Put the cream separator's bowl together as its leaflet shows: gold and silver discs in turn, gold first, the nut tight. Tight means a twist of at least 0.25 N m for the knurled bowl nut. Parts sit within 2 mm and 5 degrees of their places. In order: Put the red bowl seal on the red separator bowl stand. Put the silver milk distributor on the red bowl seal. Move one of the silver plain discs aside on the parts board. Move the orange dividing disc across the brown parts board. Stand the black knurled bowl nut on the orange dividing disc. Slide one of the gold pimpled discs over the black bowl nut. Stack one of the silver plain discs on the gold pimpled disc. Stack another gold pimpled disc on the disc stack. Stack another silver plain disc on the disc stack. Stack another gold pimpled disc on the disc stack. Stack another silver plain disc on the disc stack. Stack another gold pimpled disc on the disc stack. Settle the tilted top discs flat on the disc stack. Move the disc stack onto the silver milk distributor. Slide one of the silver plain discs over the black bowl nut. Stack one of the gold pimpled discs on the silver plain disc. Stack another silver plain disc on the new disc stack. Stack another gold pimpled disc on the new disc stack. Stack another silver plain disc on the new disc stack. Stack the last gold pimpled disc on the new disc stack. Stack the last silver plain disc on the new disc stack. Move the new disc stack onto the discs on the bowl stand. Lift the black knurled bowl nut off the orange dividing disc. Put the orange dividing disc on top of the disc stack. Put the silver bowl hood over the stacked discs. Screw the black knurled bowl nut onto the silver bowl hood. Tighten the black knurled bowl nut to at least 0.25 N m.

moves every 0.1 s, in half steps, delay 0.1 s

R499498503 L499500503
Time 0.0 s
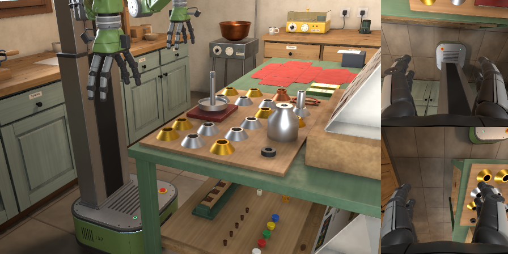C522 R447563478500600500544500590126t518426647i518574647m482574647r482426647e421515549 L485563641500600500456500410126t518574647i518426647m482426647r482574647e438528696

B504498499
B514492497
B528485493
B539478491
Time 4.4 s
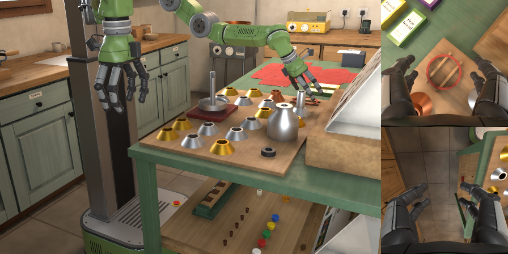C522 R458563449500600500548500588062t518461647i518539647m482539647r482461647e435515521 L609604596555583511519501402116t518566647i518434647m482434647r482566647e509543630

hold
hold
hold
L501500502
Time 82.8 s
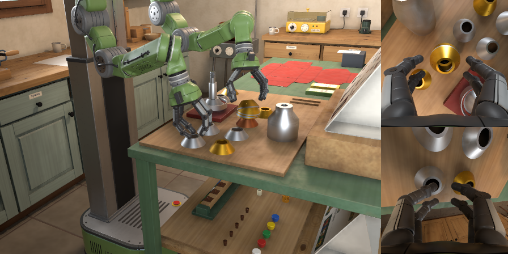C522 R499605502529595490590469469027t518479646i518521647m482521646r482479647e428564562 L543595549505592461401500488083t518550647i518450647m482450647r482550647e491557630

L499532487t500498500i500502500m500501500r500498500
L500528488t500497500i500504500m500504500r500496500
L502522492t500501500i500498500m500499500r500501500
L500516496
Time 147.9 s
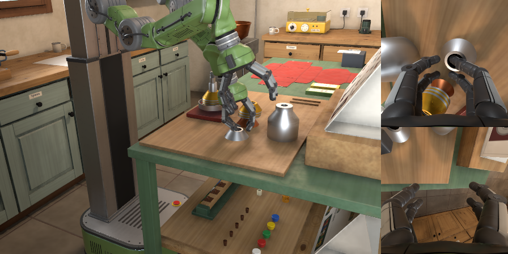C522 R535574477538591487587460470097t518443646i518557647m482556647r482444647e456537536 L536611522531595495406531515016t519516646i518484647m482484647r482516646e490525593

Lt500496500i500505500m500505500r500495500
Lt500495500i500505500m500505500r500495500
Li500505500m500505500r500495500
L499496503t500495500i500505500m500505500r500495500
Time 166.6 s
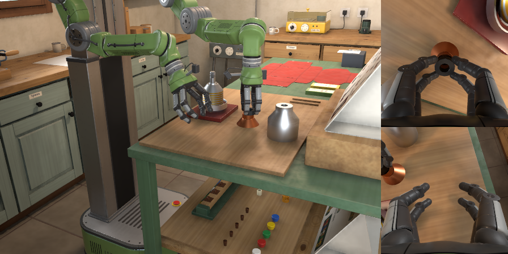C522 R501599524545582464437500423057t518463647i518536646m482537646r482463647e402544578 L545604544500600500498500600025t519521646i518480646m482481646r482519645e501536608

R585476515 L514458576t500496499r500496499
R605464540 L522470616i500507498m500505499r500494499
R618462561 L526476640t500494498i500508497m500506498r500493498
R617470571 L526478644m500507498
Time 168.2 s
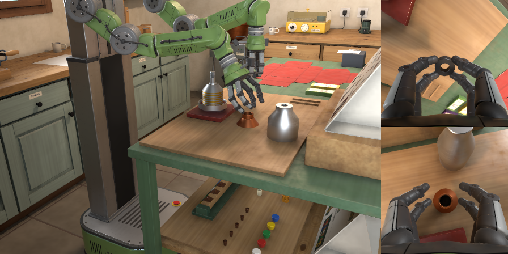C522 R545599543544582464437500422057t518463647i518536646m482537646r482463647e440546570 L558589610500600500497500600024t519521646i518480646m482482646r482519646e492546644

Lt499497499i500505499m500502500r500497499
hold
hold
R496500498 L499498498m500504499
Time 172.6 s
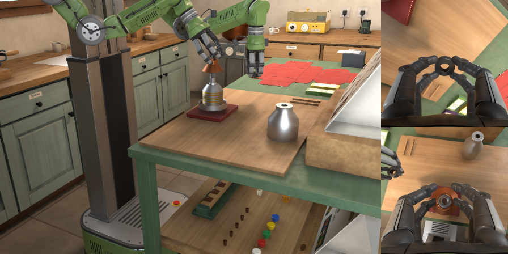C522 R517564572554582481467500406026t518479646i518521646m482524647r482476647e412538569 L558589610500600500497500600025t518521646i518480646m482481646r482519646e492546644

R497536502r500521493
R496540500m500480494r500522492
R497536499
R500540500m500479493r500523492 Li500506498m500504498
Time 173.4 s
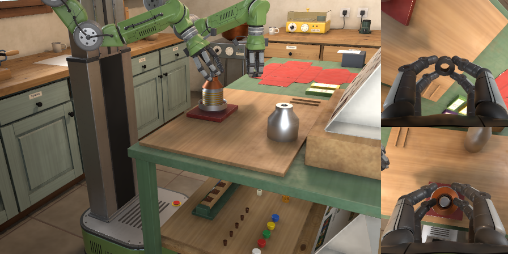C522 R517580572554582481467500406026t518479646i518521646m482524647r482476647e409542569 L558589610500600500497500600025t518521646i518480646m482482646r482519646e492546644

Rr500525491
Rm500475492
Rm500475491r500526490
Rt500496500i500504500m500478492r500523491
Rt500491500i500509500m500484493r500517492
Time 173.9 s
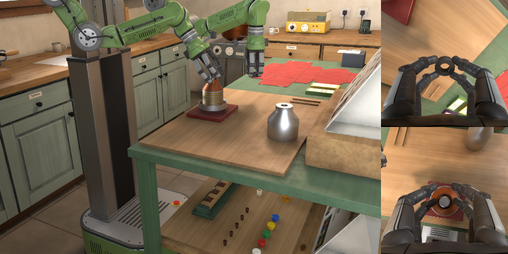C522 R517581572554582481467500406026t518479646i518521646m482524647r482476647e408543569 L558589610500600500497500600025t518521646i518480646m482482645r482519646e492546644

R497496499t500486500i500514500m500491494r500510494
Rt500483500i500517500m500498496r500501496
R498500501t500482500i500519500m500507499r500492499
Rt500482500i500519500m500517501r500482501
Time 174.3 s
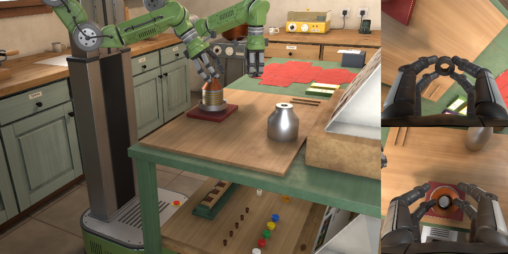C522 R517581572554582481467500405058t518463647i518536646m482526645r482475644e408543569 L558589610500600500497500600025t518521646i518480646m482482645r482519646e492546644

R498498501t500482500i500519500m500528502r500472502
Rt500482500i500519500m500532502r500468502
R498494501t500483500i500519500m500529501r500471501
R498486501t500488500
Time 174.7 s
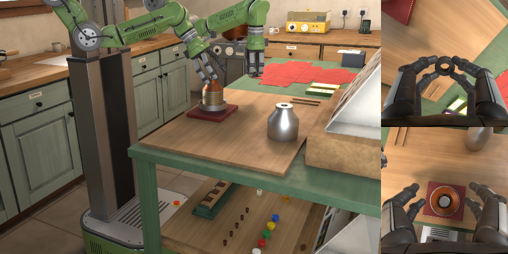C522 R517581572554582481467500406104t518440647i518559647m482556647r482445647e408543569 L558589610500600500497500600025t518521646i518480646m482482645r482519646e492546644

R501476497t500493500m500509499
R510470486501504502500
R524470471501508502500t500501500
R541486456501512502500t500501500
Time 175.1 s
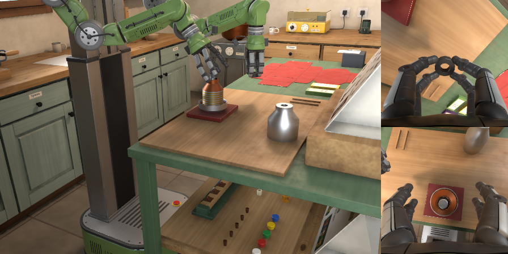C522 R519576570553582481466500406124t518430647i518570647m482569647r482431647e410542569 L558589610500600500497500600025t518521646i518480646m482482645r482519646e492546644

R550506443501516502500
R555516440501518502500
R554518438500518500500 Lm500503499
R554518438498518501500
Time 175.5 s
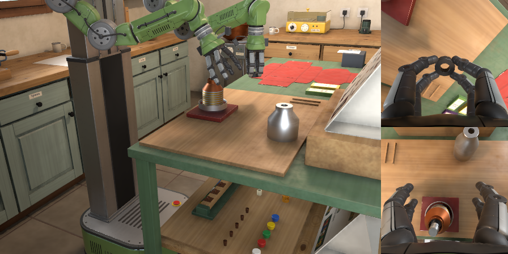C522 R529577558550583476456501410123t518431647i518570647m482569647r482431647e421542571 L558589610500600500497500600025t518521646i518480646m482482645r482519646e492547644

R554518438498518501500
R554516438499518498500
R555516437499516498500
R554518438499516498500
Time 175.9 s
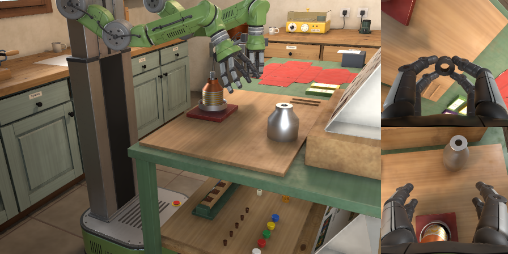C522 R540581545546583470445500417123t518431647i518570647m482569647r482431647e434542570 L558589610500600500497500600025t518521646i518480646m482482646r482519646e492547644

R555518437499518498500
R555518440499518498500
R555516440499518498500
R555518440498518497500
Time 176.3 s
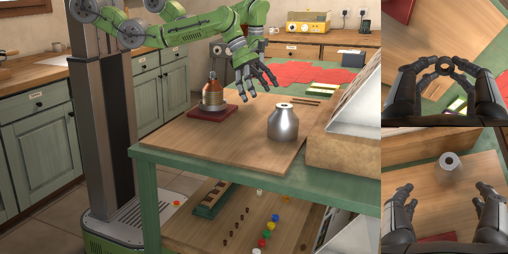C522 R552585532542583464435500424123t518431647i518570647m482569647r482431647e448541567 L558589610500600500497500600025t518521646i518480646m482482646r482519646e492547644

R552518439498516497500
R546518445496514498500
R540518454498512497500
R525520472499508498500
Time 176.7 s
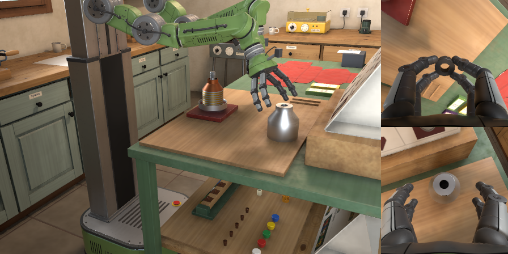C522 R562589520538583458427499432123t518431647i518570647m482569647r482431647e461538562 L558589610500600500497500600025t518521646i518480646m482482646r482519646e492547644

R510520486499504498500
R501514497
hold
hold
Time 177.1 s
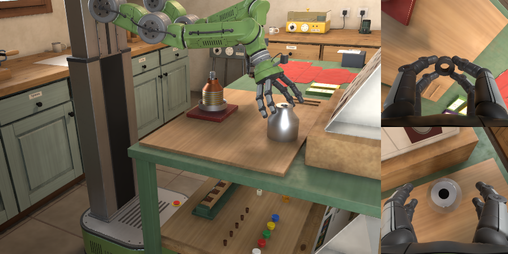C522 R565593517537582457425500434123t518431647i518570647m482569647r482431647e466536560 L558589610500600500497500600025t518521646i518480646m482482646r482519646e492547644

hold
hold
R500520500t500505500i500495500m500495500r500505500
R503540501t500511500i500489500m500489500r500511500
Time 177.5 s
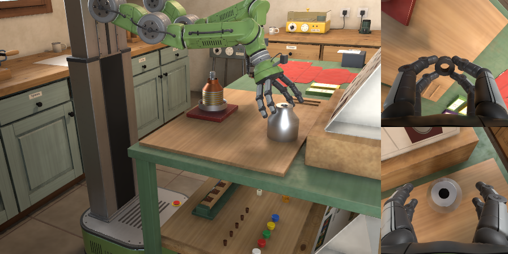C522 R565593517538582457425500434123t518431647i518569647m482569647r482431647e466537560 L558589610500600500497500600025t518521646i518480646m482482646r482519646e492547644

R501548502t500511500i500488500m500488500r500511500 Li499506498m499502500r499496499
R499540503t500508500i500489500m500489500r500511500
R497532502t500505500i500489500m500489500r500511500
R496524500t500504500i500490500m500490500r500510500
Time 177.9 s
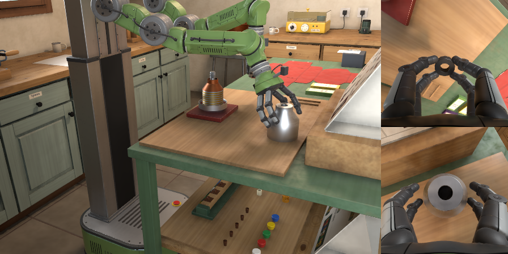C522 R566602517537582457425500434097t518443647i518556647m482555647r482445647e467538560 L558589610500600500497500600025t518521646i518480646m482481646r482519646e492547644

R497514499t500505500i500496500m500496500r500504500
R498508501t500507500i500501500m500502500r500499500
R498504501t500498500i500495500m500495500r500505500
Rt500505501i500482500m500482500r500518500
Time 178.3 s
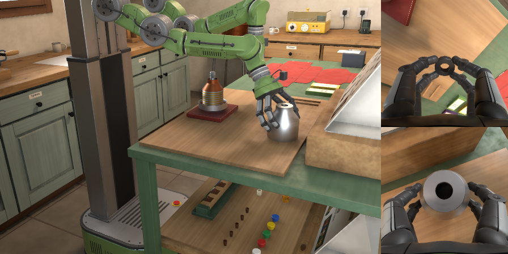C522 R566605517538582457425500434088t518449647i518553647m482552647r482448647e468538560 L558589610500600500497500600025t518521646i518480646m482481646r482519646e492547644

Rt500514500i500467497m500467497r500531497
Rt500522498i500462494m500462494r500538494
Rt500521498i500464494m500464494r500539494
R498496501
R493476504t500520499
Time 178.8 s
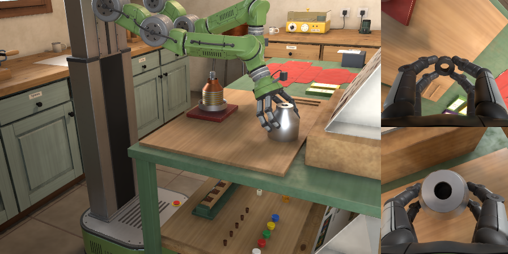C522 R566605517538582457425500434083t519449647i518549647m482548647r482449647e468538560 L558589610500600500497500600025t518521646i518480646m482481646r482519646e492547644

R487452513500498500500 Lt500497499i499506498m499503499r499497499
R470422531502490499500i500466495m500466495r500537495
R447408552503484501500t500519499i500467495m500467495r500536495
R434400565501480502500
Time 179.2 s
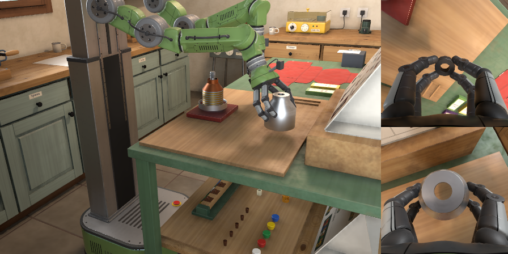C522 R562595521539583460428500431083t519449647i518549647m482548647r482449647e463539562 L558589610500600500497500600025t519521646i518480646m482481646r482519646e492547644

R431402571501478502500t500518499i500468495m500468495r500535495
R429410572501478502500i500469496m500469496r500534496
R427416576501478502500t500517500
R423426581500478500500
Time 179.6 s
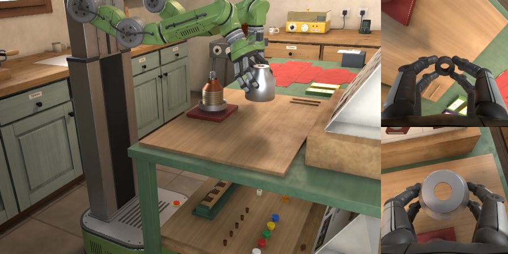C522 R548577536545583466439500420084t519449647i518549647m482548647r482449647e447540567 L558589610500600500497500600025t519521646i518480646m482481646r482519646e492546644

R417438587500476500500
R411454591500476500500
R407464593500476500500
R408478595500478500500
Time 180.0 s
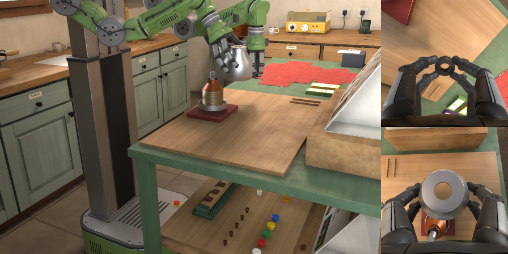C522 R531565554550582474453500412084t519449647i518549647m482548647r482449647e429539571 L558589610500600500497500600025t519521646i518480646m482481646r482519646e492546644

R414488589500478500500r500535495
R429496572500482500500
R451498550500488500500
R474500526
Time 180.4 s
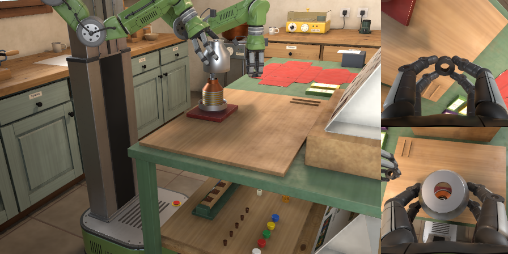C522 R515563571554582481466500406084t519449647i518549647m482548647r482449647e412539570 L558589610500600500497500600025t519521646i518480646m482481646r482519646e492546644

R490500511500498500500 L498498501
hold
R498496501
hold
hold
